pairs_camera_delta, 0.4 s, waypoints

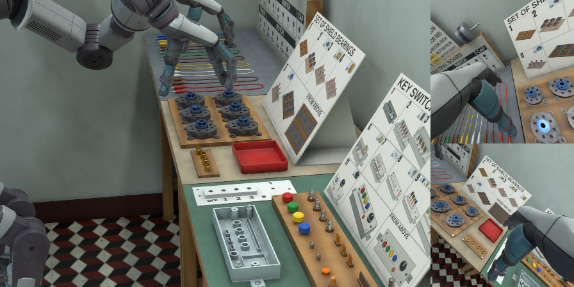R -43 -129 1548, 2 92 40, 92 -17 36, 119, tips 21 -14 152, 30 130 154, 6 130 155. L -24 -284 2042, 2 92 40, -92 17 -36, 119, tips 21 14 152, 30 -130 154, 6 -130 154. Base. Camera 707, -1 -92 -40

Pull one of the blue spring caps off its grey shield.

R: position x=+9 y=+3 z=+5 rotation rx=-0.2 ry=-0.2 rz=+0.5 thumb thumb_x=+0 thumb_y=+0 thumb_z=+0 | L: position x=+8 y=+5 z=+6 rotation rx=-0.2 ry=-0.3 rz=+0.5 thumb thumb_x=+0 thumb_y=+0 thumb_z=+0 | base forward=+4 left=+0 turn_left=+0.1
